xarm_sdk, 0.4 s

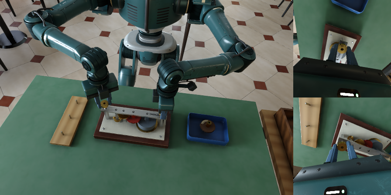R 495 -112 988, 0 -1 -100, -54 84 0, 29. L 495 112 975, 0 0 -100, 100 8 0, 27. Base. Camera 924 87 1586, -62 -6 -78, -13 99 3
right.set_servo_cartesian([495.2, -111.7, 988.2, -179.7, -0.2, -147.2])
right.set_gripper_position(223)
left.set_servo_cartesian([495.2, 112.0, 974.7, 180.0, 0.1, 94.7])
left.set_gripper_position(208)
base.move(0.0, 0.0, 0.0)

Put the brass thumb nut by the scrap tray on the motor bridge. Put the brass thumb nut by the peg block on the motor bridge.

right.set_servo_cartesian([494.1, -112.5, 986.2, -179.7, -0.3, -147.1])
right.set_gripper_position(0)
left.set_servo_cartesian([495.8, 111.7, 973.5, 180.2, 0.1, 94.7])
left.set_gripper_position(2)
base.move(-0.1, 0.1, 0.0)
